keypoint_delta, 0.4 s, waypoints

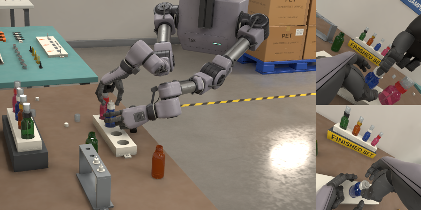R -144 655 1779, 0 100 0, -100 0 0, 35, tips 15 22 125, 23 72 125, 5 72 125, -11 40 66, -27 38 59. L -129 704 1770, -73 34 59, 63 0 78, 62, tips 15 -8 124, 24 -86 126, 5 -85 125, -11 -40 66, -27 -37 59. Base. Camera 787, 2 35 94, 100 -5 0

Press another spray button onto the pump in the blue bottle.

R463453522498498501509500502t500503500i500497500m500497500r500500501l500500501 L559470484501501499501501499t500501500i500500500m500499500r500500500l500500500 B500500500
